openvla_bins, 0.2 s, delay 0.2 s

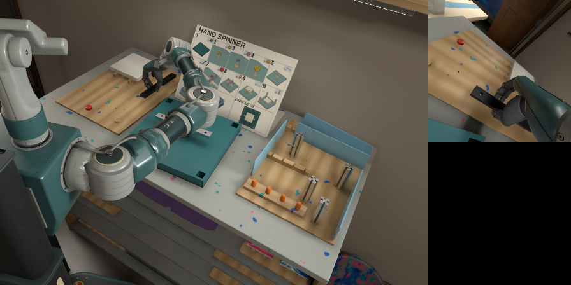R -240 -221 1369, -9 72 69, -85 -42 32, 18, tips 15 29 124, 24 62 125, 6 63 125, -10 41 58, -21 39 53. Base. Camera 1708, 9 -72 -68

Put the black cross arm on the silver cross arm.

135 143 94 129 126 126 8 128 128 128 128 128 128 128 128 128 128 129 126 128 128 128 128 128 128
